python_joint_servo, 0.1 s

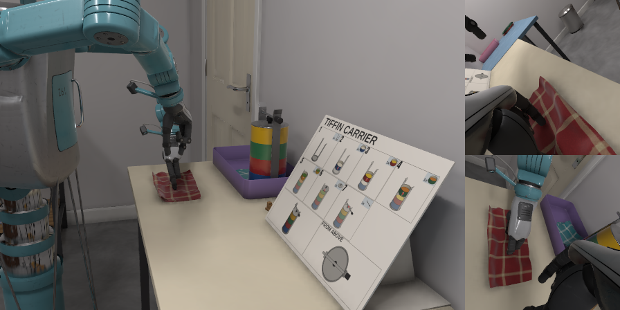R joints 112 34 -119 118 75 -45 38, 420 -83 937, -13 -16 -98, 60 77 -20, 24, tips 15 19 125, 15 74 125, 7 44 74. L joints 101 24 -140 104 53 -6 23, 412 68 798, 7 2 -100, -12 99 1, 32, tips 15 -14 124, 15 -79 125, 7 -43 74. Torso joints 309. Base. Camera 436 -1185 1232, 12 96 -27, 99 -12 2
right.servo_j([1.947, 0.594, -2.075, 2.056, 1.309, -0.783, 0.661])
right.gripper.move(0.024)
right.move_thumb(0.015, 0.019, 0.125)
right.move_index(0.015, 0.074, 0.125)
right.move_middle(0.007, 0.044, 0.074)
left.servo_j([1.757, 0.426, -2.442, 1.807, 0.924, -0.109, 0.406])
left.gripper.move(0.032)
left.move_thumb(0.015, -0.014, 0.124)
left.move_index(0.015, -0.079, 0.125)
left.move_middle(0.007, -0.043, 0.074)
torso.move(0.309)
base.move(0.000, 0.000, 0.000)

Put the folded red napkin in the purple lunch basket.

right.servo_j([1.947, 0.594, -2.075, 2.053, 1.311, -0.783, 0.659])
right.gripper.move(0.025)
left.servo_j([1.728, 0.430, -2.428, 1.787, 0.957, -0.113, 0.355])
left.move_index(0.015, -0.080, 0.125)
